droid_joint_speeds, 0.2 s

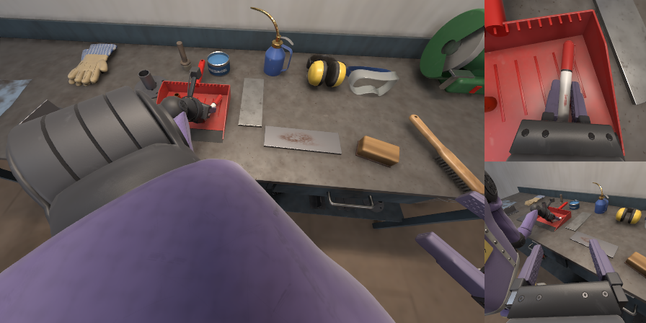R joints 6 40 12 136 -64 69 -40, 258 -82 258, 13 98 -12, 99 -13 2, 68. L joints -1 2 64 111 34 -72 144, 252 442 20, 68 31 -66, 42 -91 0, 16. Torso joints 417. Camera 73 49 440, 29 35 -89, 77 -64 0

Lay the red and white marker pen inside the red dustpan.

[0.00, 0.00, 0.00, 0.00, 0.00, 0.00, 0.00, 0.00, 0.00, 0.00, 0.00, 0.00, 0.00, 0.00, 0.00, 0.33, 0.000]
